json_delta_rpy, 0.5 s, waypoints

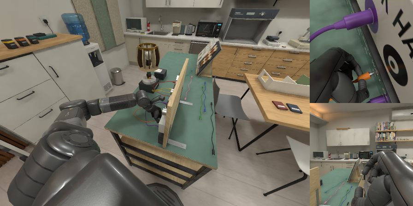R 384 -332 453, 38 79 -49, 78 1 62, 15, tips 17 25 107, 17 68 108, 6 43 75, -10 40 66, -22 39 60. L 412 248 51, -24 -53 -81, -88 -23 42, 1, tips 18 -35 106, 18 -56 108, 7 -45 63, -10 -43 55, -22 -42 51. Base. Head 35 44. Camera 59 47 609, 59 41 -69, 57 -82 0

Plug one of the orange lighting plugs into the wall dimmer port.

{"right": {"position": {"x": 0.0, "y": 1.0, "z": 0.2}, "rotation": {"roll": 0.1, "pitch": 0.0, "yaw": 0.0}, "thumb": {"thumb_x": 0.0, "thumb_y": -0.1, "thumb_z": 0.0}, "index": {"index_x": 0.0, "index_y": 0.1, "index_z": 0.1}, "middle": {"middle_x": -0.2, "middle_y": 0.2, "middle_z": 0.5}, "ring": {"ring_x": 0.0, "ring_y": 0.1, "ring_z": 0.4}, "little": {"little_x": 0.3, "little_y": -0.1, "little_z": -0.7}}, "left": {"position": {"x": 3.6, "y": -5.5, "z": 6.5}, "rotation": {"roll": -0.2, "pitch": 0.0, "yaw": 0.3}, "grip": 0.00, "thumb": {"thumb_x": 2.0, "thumb_y": -16.5, "thumb_z": -9.9}, "index": {"index_x": 3.5, "index_y": 15.9, "index_z": -10.9}, "middle": {"middle_x": 0.0, "middle_y": 0.0, "middle_z": 0.1}, "ring": {"ring_x": 0.0, "ring_y": 0.0, "ring_z": 1.0}, "little": {"little_x": 0.5, "little_y": 0.0, "little_z": 0.2}}, "head": {"pan": -0.1, "tilt": -0.1}}
